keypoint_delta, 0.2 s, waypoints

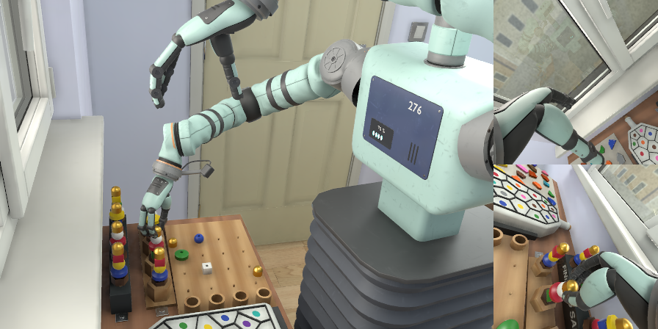R -152 581 813, 1 100 1, -50 1 -87, 15, tips 12 26 104, 20 53 105, 5 54 105. L -45 175 528, 0 100 0, 93 0 37, 81, tips 13 10 103, 18 -89 104, 3 -90 105. Base. Camera 705, 3 45 89, 100 -8 0

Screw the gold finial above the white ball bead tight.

R500501499499500481501499519t502515495i499492498m500493498 L500500500 B500500500
